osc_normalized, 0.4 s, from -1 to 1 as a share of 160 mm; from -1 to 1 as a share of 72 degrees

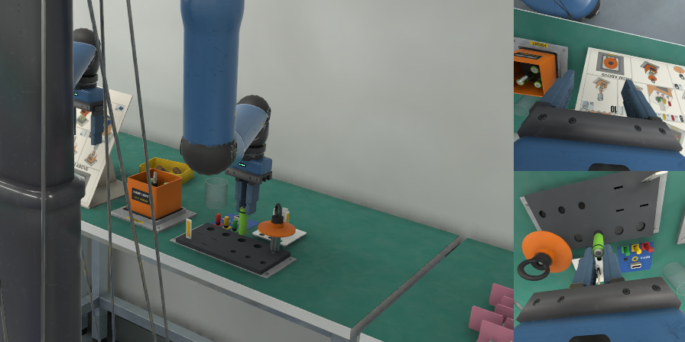R 400 -109 94, 0 0 -100, 4 100 0, 17. L 331 328 180, 0 0 -100, 3 100 0, 79. Base. Camera -966 -957 765, 80 49 -34, 54 -84 7

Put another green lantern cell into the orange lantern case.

[-0.026, 0.224, 0.351, 0.001, -0.003, 0.095, 0.83, 0.000, 0.000, 0.000, 0.000, 0.000, 0.000, -0.69, 0.000, 0.000, 0.000]
